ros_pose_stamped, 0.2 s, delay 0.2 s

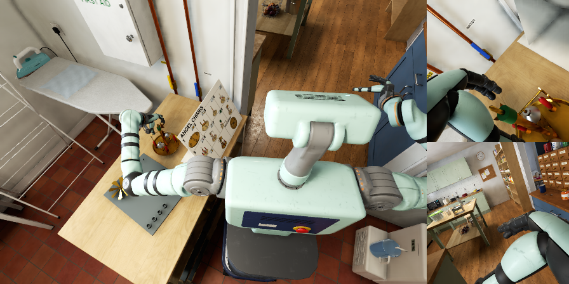R 436 -323 1301, 71 60 -37, 65 -76 3, 81, tips 13 -10 103, 18 89 104, 3 90 105. L 381 548 1035, 2 -2 -100, -93 36 -2, 68, tips 12 1 104, 20 -80 106, 6 -80 106. Base. Camera -234 143 1871, 54 11 -83, 11 -99 -6
right_pose: {position: {x: 0.4361, y: -0.3231, z: 1.3013}, orientation: {x: -0.773, y: -0.295, z: -0.531, w: 0.183}}
right_gripper: {position: 0.0806}
right_thumb: {thumb_x: 0.0126, thumb_y: -0.0103, thumb_z: 0.1033}
right_index: {index_x: 0.0178, index_y: 0.0890, index_z: 0.1043}
right_middle: {middle_x: 0.0034, middle_y: 0.0896, middle_z: 0.1053}
left_pose: {position: {x: 0.3806, y: 0.5481, z: 1.0352}, orientation: {x: -0.566, y: 0.824, z: -0.014, w: 0.001}}
left_gripper: {position: 0.0676}
left_thumb: {thumb_x: 0.0124, thumb_y: 0.0007, thumb_z: 0.1042}
left_index: {index_x: 0.0200, index_y: -0.0795, index_z: 0.1057}
left_middle: {middle_x: 0.0056, middle_y: -0.0796, middle_z: 0.1057}
base: {forward: 0.0000, left: 0.0000, turn_left: 0.000}

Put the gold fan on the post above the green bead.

right_pose: {position: {x: 0.4366, y: -0.3232, z: 1.3011}, orientation: {x: -0.773, y: -0.295, z: -0.531, w: 0.183}}
left_pose: {position: {x: 0.3549, y: 0.5624, z: 1.0795}, orientation: {x: -0.576, y: 0.817, z: -0.002, w: 0.027}}
left_gripper: {position: 0.0678}
left_thumb: {thumb_x: 0.0125, thumb_y: 0.0008, thumb_z: 0.1042}
left_index: {index_x: 0.0201, index_y: -0.0794, index_z: 0.1057}
left_middle: {middle_x: 0.0055, middle_y: -0.0798, middle_z: 0.1057}
base: {forward: 0.0001, left: 0.0000, turn_left: 0.000}
